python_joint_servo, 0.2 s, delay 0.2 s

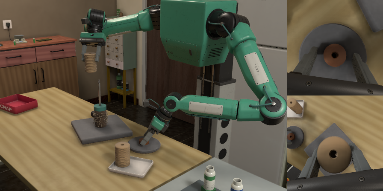R joints 69 49 -61 123 -108 78 23, 556 -137 340, 38 39 -84, 71 -70 0, 53. L joints 13 47 -48 121 -144 58 10, 461 161 37, 38 -40 -83, -72 -70 1, 67. Torso joints 732. Base. Camera 1204 1216 659, -54 -78 -32, -82 57 0
right.servo_j([1.202, 0.857, -1.058, 2.143, -1.884, 1.360, 0.409])
right.gripper.move(0.053)
left.servo_j([0.235, 0.828, -0.833, 2.107, -2.515, 1.004, 0.166])
left.gripper.move(0.067)
torso.move(0.732)
base.move(0.000, 0.000, 0.000)

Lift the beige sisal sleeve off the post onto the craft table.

right.servo_j([1.076, 1.030, -1.049, 2.094, -1.921, 1.213, 0.315])
right.gripper.move(0.051)
left.servo_j([0.240, 0.913, -0.783, 2.238, -2.450, 1.061, 0.204])
